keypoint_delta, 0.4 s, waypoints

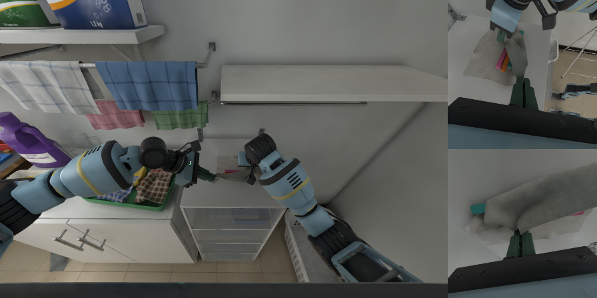R 108 487 417, 0 90 44, -100 0 0, 3. L -46 431 316, 69 72 13, 3 15 -99, 2. Base. Head 0 43. Camera 1397, 0 68 73, 100 0 0

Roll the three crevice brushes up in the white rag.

R502481492504501500495501500 L500500500500500495500499504 B500500500 E499500
